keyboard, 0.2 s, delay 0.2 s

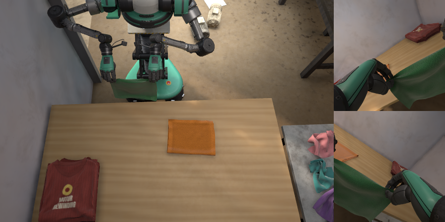R -297 1170 709, 9 95 -31, 0 -31 -95, 2, tips 16 44 122, 21 60 125, 4 60 125, -13 56 122, -28 58 109. L -86 1173 713, -9 95 -31, -4 31 95, 4, tips 16 -42 122, 21 -61 125, 4 -60 125, -12 -56 122, -27 -58 109. Base. Camera 2176, 0 92 40, 100 0 0

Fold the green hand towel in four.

R> f20 s5 i1 x2 L> f20 s5 x4
